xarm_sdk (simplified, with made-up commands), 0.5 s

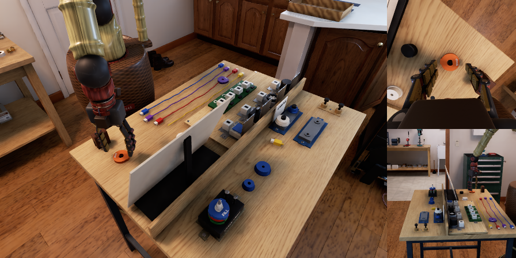R 504 -114 44, -1 0 -100, -57 -82 1, 72. Base. Camera 1081 -153 612, -64 35 -68, 49 87 -1
arm.set_servo_cartesian([504.0, -113.9, 44.4, 179.6, 0.3, -34.7])
arm.set_gripper_position(464)
base.move(0.0, 0.0, 0.0)

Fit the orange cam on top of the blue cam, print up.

arm.set_servo_cartesian([507.8, -115.6, 25.6, 179.5, 0.4, -31.2])
base.move(0.1, -0.1, 0.0)
